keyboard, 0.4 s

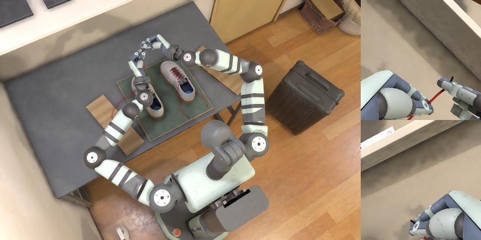R -83 1050 697, -96 26 -12, -12 0 99, 0, tips 11 38 105, 14 44 106, 5 38 54, -8 36 49. L -81 1094 700, 45 -12 88, 89 0 -45, 0, tips 12 -38 105, 14 -46 106, 5 -38 57, -8 -35 50. Base. Camera 2260, 6 94 35, 100 -6 0

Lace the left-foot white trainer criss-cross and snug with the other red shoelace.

R> d24 r2 w4 i1 q1 z9 thumb -1 -23 2 index -2 18 3 middle 0 -1 4 ring 0 -2 7 L> a4 f1
